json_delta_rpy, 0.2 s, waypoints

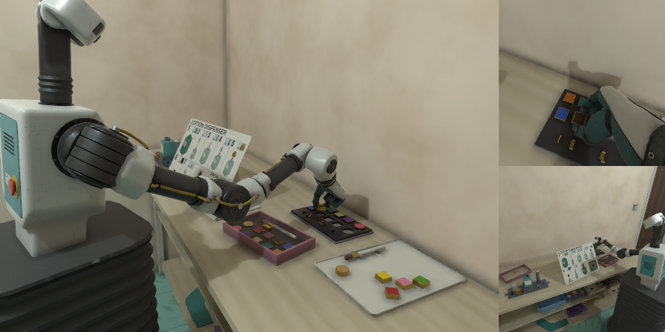R 732 -219 45, 0 42 -91, 94 -30 -14, 12, tips 15 29 124, 15 67 125, 7 45 63, -10 43 56, -22 41 51. Base. Camera -221 -853 534, 67 68 -30, 72 -70 1

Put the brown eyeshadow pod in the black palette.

{"arm": {"position": {"x": -0.3, "y": 0.3, "z": -3.1}, "rotation": {"roll": 0.0, "pitch": -0.1, "yaw": -0.1}, "grip": 0.00, "thumb": {"thumb_x": 1.0, "thumb_y": 12.6, "thumb_z": -3.6}, "index": {"index_x": 2.5, "index_y": -12.9, "index_z": -3.2}, "middle": {"middle_x": 0.0, "middle_y": -0.5, "middle_z": 0.6}, "ring": {"ring_x": -0.3, "ring_y": -0.5, "ring_z": 0.1}, "little": {"little_x": 0.7, "little_y": -0.9, "little_z": 0.8}}}
